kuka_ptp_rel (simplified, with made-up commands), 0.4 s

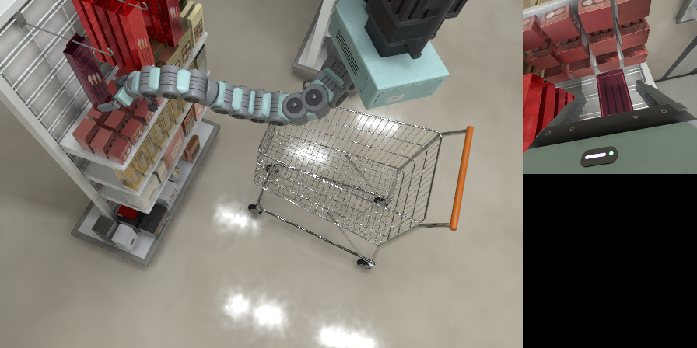R joints -115 21 25 16 2 -30 26, 307 758 1320, 46 58 -68, -78 62 0, 110. Torso joints 488. Base. Camera -577 582 2433, 38 -19 -91, -29 -95 8

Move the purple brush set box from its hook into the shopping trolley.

PTP_REL {A1 -0.26, A2 1.01, A3 -0.60, A4 -1.21, A5 -2.29, A6 0.80, A7 -1.35}
